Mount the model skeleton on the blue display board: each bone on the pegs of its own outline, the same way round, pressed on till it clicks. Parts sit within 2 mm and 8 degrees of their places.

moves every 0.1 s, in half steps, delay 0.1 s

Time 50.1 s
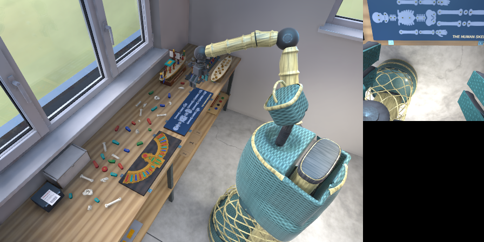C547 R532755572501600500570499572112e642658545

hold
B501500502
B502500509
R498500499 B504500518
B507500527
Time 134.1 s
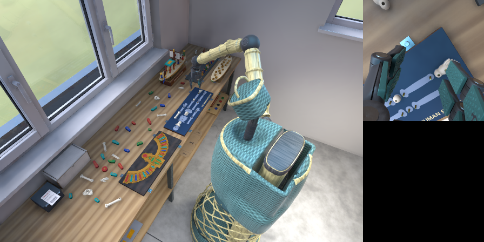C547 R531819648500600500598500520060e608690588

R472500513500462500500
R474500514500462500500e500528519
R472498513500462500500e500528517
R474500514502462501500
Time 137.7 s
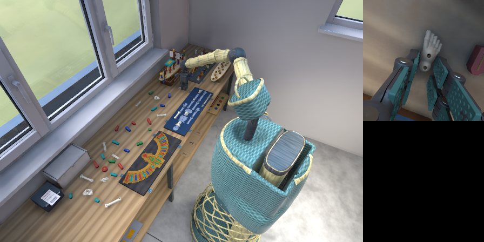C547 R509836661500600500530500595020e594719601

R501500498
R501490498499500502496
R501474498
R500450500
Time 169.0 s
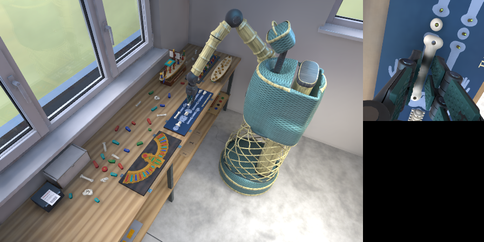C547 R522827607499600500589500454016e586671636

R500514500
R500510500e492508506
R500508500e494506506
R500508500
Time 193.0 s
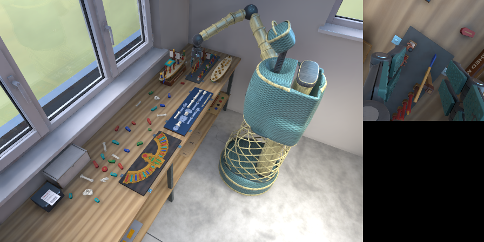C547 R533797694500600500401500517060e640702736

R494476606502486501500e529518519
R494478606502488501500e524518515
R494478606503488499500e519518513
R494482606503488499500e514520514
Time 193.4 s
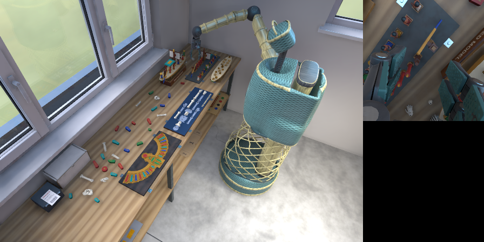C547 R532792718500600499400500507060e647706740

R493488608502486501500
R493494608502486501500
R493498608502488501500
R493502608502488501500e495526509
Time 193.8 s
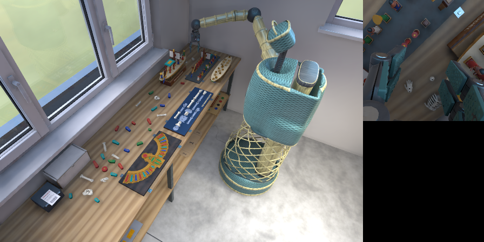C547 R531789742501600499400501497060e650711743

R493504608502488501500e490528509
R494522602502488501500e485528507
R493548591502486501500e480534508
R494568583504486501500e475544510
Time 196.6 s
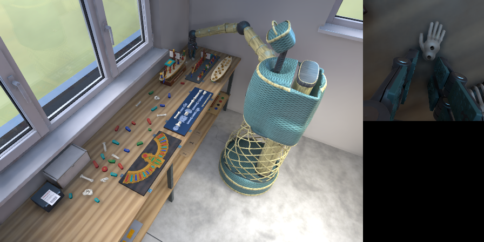C547 R528836788500600500405500469025e635740748

hold
hold
R498498499
R498486499502500501496
R499464497
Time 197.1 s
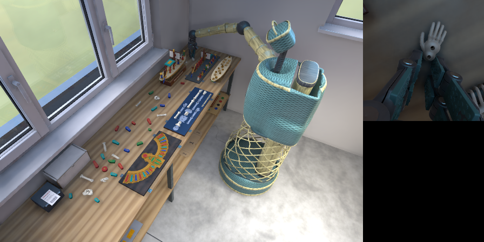C547 R528836789500600500405500469016e635740748

R501440498
R501446498
R498472499
R500496500498500499500
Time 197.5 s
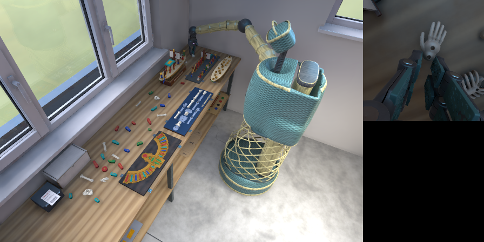C547 R528826788500600501405500469016e637736748

hold
hold
hold
R499498497
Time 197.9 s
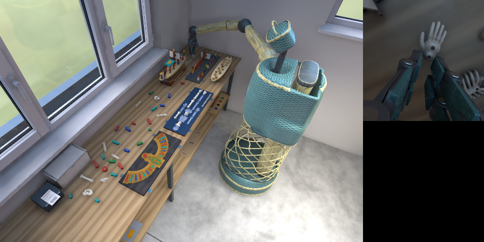C547 R529827789500600500405500469016e637735748

Re504504501
hold
hold
R503484486500510500500
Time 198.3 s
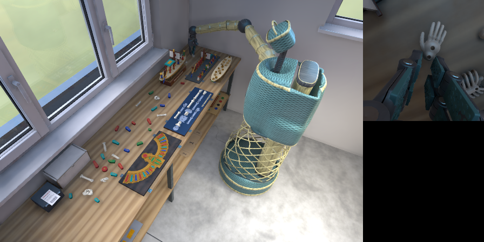C547 R528826788500600500405500469016e637736748

R508466473500520500500
R509450463500530500500
R509442457500536500500e524464498
R508440454501538498500e527464497
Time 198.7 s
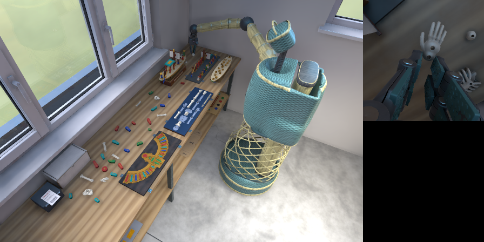C547 R530819783499600500401499486016e641731748

R510440455499538497500
R509438452498538499500
R509442452498538499500
R510446448498538499500
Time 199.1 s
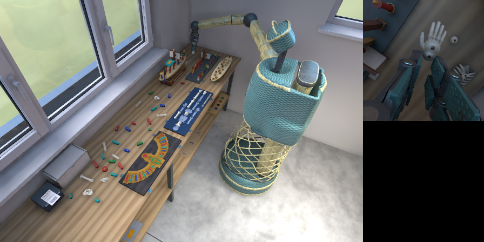C547 R532806773500600501401499514016e646723747

R509454444498538499500
R509460438500538500500e517470493
R510464431500538500500e515472493
R510468431498538499500e514470490
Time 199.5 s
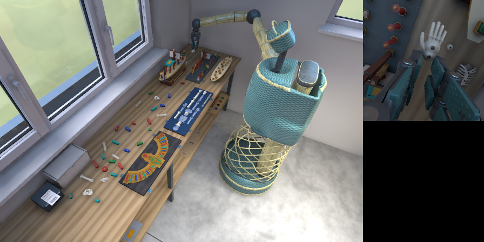C547 R534796760499600501409499542016e651715745

R508468431498538499500e508470488
R508472431499538497500e507470487
R507476428499538497500e503470486
R505488427498538499500e500472487
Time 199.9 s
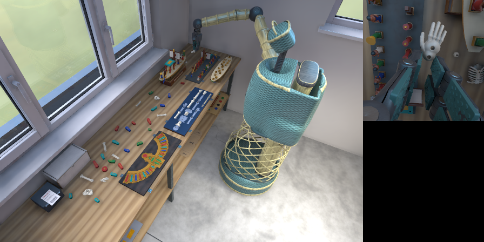C547 R536790745500600501425500566016e653708743

R505500427498538499500e496476488
R505508427498538499500e494478487
R503512425500538500500e490478486
R502512424500538500500
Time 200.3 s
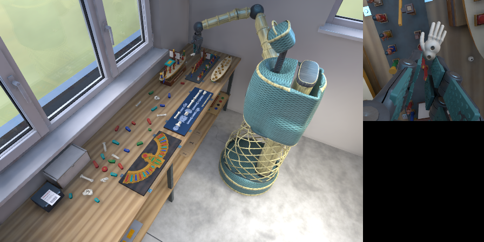C547 R537791730500600500447500585016e653702740

R500510423498538499500
R499512425498538499500
R498512427500538500500e478476479
R499512425500538500500
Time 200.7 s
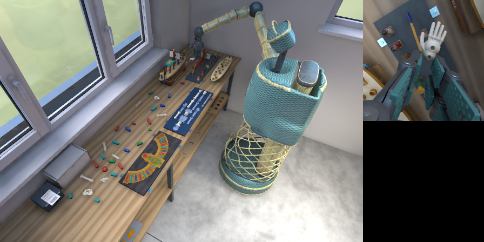C547 R537794713501600501474500597016e648696735

R497512425497538501500
R495510426497538501500
R495512426500538500500e465474468
R495512426500538500500
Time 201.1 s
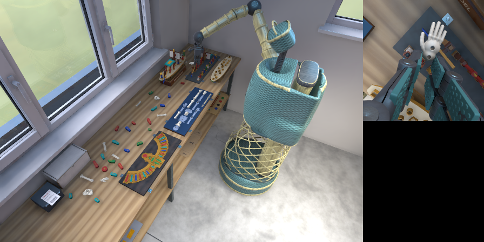C547 R536796697500600500503500600016e642690729

R492514427498538499500
R490512426498538499500
R490512426500538500500e456474457
R488512426500538500500
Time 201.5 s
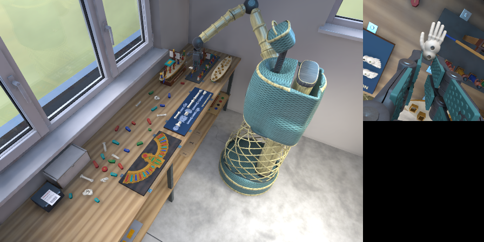C547 R534799681501600500531500595016e633683720

R488514426498538499500
R488516428497538501500e455478448
R485516429499538502500e456480446
R485516429500538500500e453480441
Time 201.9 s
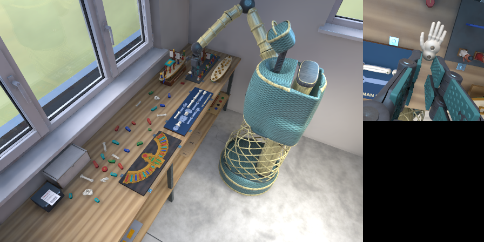C547 R531803666500600500557500582016e622678709

R485516429498538499500e452480438
R483516428500538500500e453482436
R483516428499538502500
R481516429499538502500
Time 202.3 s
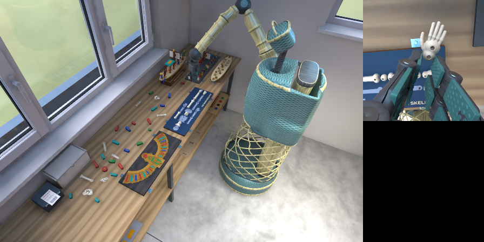C547 R527806650501600500578499562016e612673695

R480516431498538499500
R479516429498538499500e456494431
R478518431500536500500e459496430
R478516431500536500500e460496426
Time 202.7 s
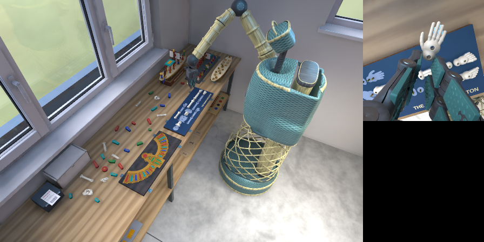C547 R523810635501600500593500537016e602671679

R476516430499538502500e462496423
R475516432499538502500e464498423
R475516432500538500500e465502424
R473516433498538499500
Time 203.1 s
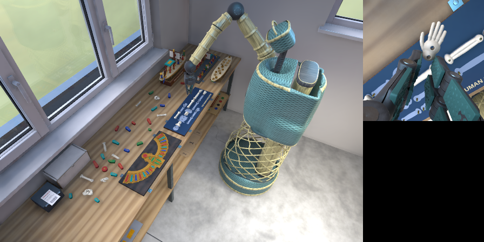C547 R517814620500600500600500510016e593670662

R473518433497538501500
R473516433499538502500
R474516436500536500500
R474516442500534500500e478516437
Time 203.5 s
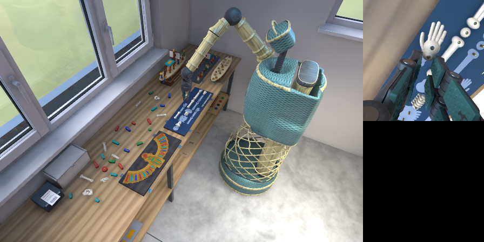C547 R511817605500600500598500480016e586672645

R477518451499530502500e480516448
R484522467499526502500
R492524480500520500500
R497524490500512500500
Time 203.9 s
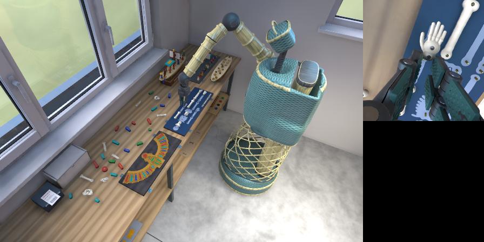C547 R507822596500600500592500460016e581675632

R497518497
hold
hold
R502500501
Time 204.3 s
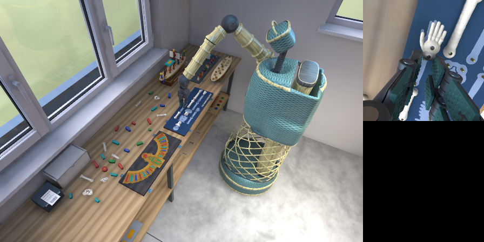C547 R506825595500600500590500457016e579677629

hold
hold
hold
R500500500
R499500502
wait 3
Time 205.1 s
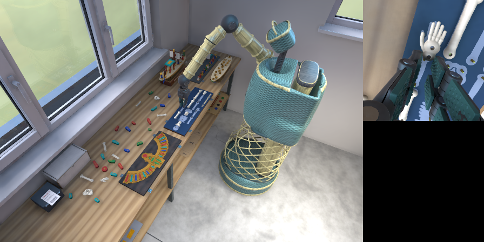C547 R506825596500600500590500457016e579677630

R500510500500498500500
R500520500500494500500
R501522498
R500518500
